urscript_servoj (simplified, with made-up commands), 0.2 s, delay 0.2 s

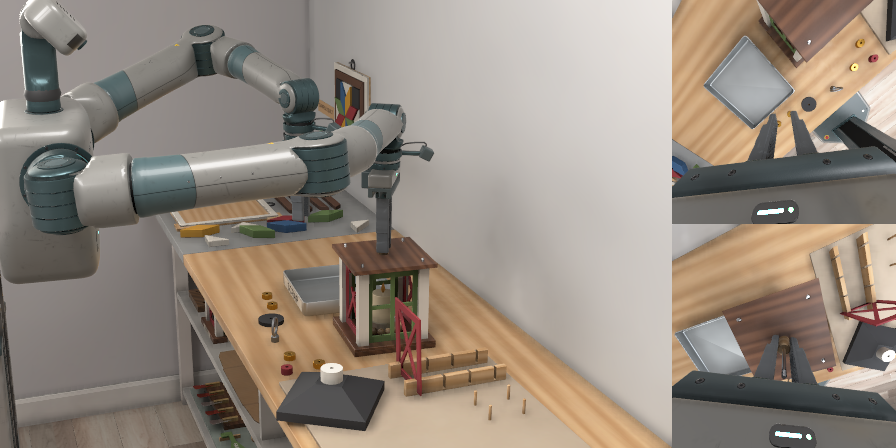R joints 95 10 -93 69 -85 90 -95, 706 -15 206, 0 0 -100, -44 -90 0, 20. L joints 111 36 -110 108 104 -78 34, 574 171 229, 0 0 -100, -56 -83 0, 26. Torso joints 733. Base. Camera 89 -1940 918, 25 92 -31, 97 -26 -1
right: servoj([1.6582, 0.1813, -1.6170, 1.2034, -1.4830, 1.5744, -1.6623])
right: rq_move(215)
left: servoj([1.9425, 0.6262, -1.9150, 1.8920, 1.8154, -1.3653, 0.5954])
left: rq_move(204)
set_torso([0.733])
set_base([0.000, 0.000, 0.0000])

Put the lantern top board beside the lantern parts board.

right: servoj([1.7215, 0.2864, -1.5861, 1.3099, -1.4416, 1.6344, -1.6566])
right: rq_move(254)
left: servoj([1.9430, 0.6252, -1.9149, 1.8927, 1.8154, -1.3654, 0.5971])
